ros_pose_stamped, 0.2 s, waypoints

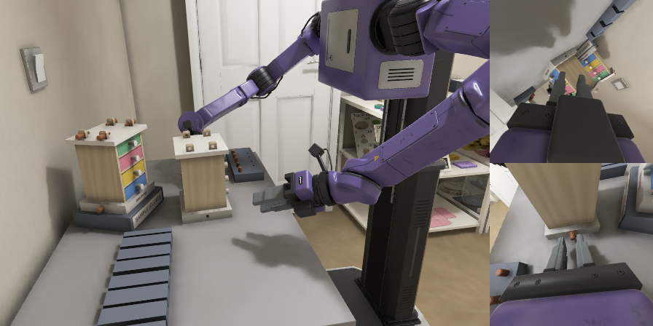R 531 19 35, -7 84 -53, 100 8 0, 21. L 399 287 81, 82 -45 -35, 53 38 76, 24. Base. Camera 520 936 428, -12 -92 -36, -99 14 -3
right_pose: {position: {x: 0.5309, y: 0.0194, z: 0.0353}, orientation: {x: -0.593, y: -0.644, z: -0.329, w: 0.355}}
right_gripper: {position: 0.0214}
left_pose: {position: {x: 0.3991, y: 0.2871, z: 0.0815}, orientation: {x: 0.544, y: 0.618, z: 0.124, w: 0.554}}
left_gripper: {position: 0.0242}
base: {forward: 0.0000, left: 0.0000, turn_left: 0.000}

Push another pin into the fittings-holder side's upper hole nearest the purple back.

right_pose: {position: {x: 0.5144, y: -0.0286, z: 0.0570}, orientation: {x: -0.614, y: -0.682, z: -0.265, w: 0.297}}
right_gripper: {position: 0.0294}
left_pose: {position: {x: 0.4029, y: 0.2491, z: 0.0669}, orientation: {x: 0.628, y: 0.589, z: 0.145, w: 0.488}}
